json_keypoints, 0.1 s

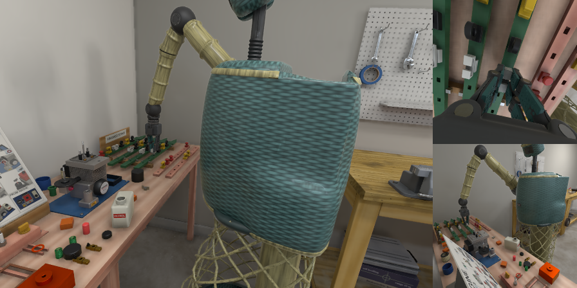R 672 -293 80, 0 -1 -100, -98 -21 0, 15. Base. Camera -151 749 529, 36 -88 -29, -91 -40 7
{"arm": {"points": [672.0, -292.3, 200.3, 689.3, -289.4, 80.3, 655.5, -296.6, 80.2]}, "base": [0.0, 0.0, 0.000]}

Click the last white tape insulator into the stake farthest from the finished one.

{"arm": {"points": [671.1, -291.7, 197.0, 681.2, -290.3, 77.0, 661.7, -294.4, 76.9]}}
